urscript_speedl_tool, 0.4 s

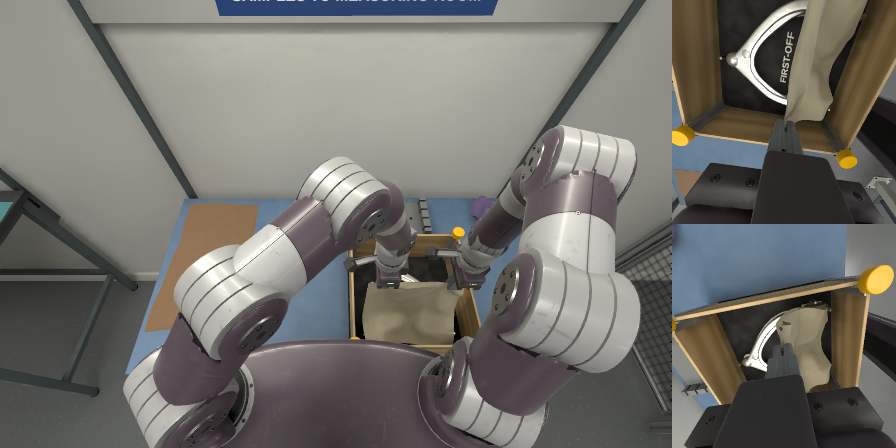R 297 752 323, -1 100 -1, 0 -1 -100, 2. L 117 752 326, 0 100 0, -1 0 -100, 3. Base. Head 0 56. Camera 956, 0 83 56, 100 0 0

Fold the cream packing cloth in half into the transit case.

speedl(in_tool([0.000, -0.064, 0.062, 0.00, 0.00, 0.00]), a=5) # right
rq_move(255) # right
speedl(in_tool([0.000, -0.063, 0.062, 0.00, 0.00, 0.00]), a=5) # left
rq_move(250) # left
set_base([0.000, 0.000, 0.000])
set_head([0.00, 0.00])
